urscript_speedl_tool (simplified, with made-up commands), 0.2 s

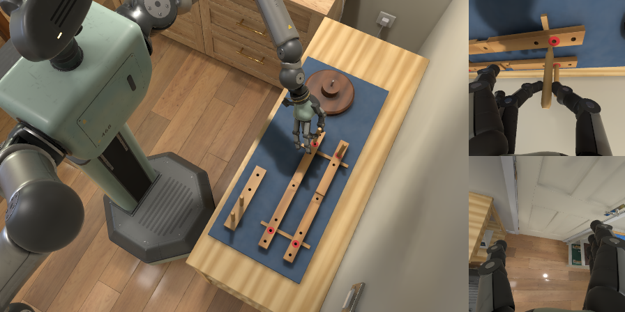R -270 962 -123, 58 67 -47, -33 -34 -88, 126, tips 0 -75 145, 23 74 147, 0 74 147, -23 74 147. L 259 1270 573, 43 80 -41, 67 2 74, 8, tips 0 15 144, 23 -78 145, 0 -11 146, -23 -77 145. Base. Camera 1417, -1 93 36, 100 1 0

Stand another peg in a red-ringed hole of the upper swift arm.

right: speedl(in_tool([0.000, 0.000, 0.000, 0.00, 0.00, 0.00]), a=5)
right: rq_move(0)
right: set_thumb([0.000, 0.000, 0.000])
right: set_index([0.000, 0.000, 0.000])
right: set_middle([0.000, 0.000, 0.000])
right: set_ring([0.000, 0.000, 0.000])
left: speedl(in_tool([-0.004, 0.035, 0.009, -0.09, 0.00, -0.04]), a=5)
left: rq_move(255)
left: set_thumb([0.000, 0.000, 0.000])
left: set_index([0.000, 0.000, 0.000])
left: set_middle([0.000, 0.000, 0.000])
left: set_ring([0.000, 0.000, 0.000])
set_base([0.000, 0.000, 0.00])
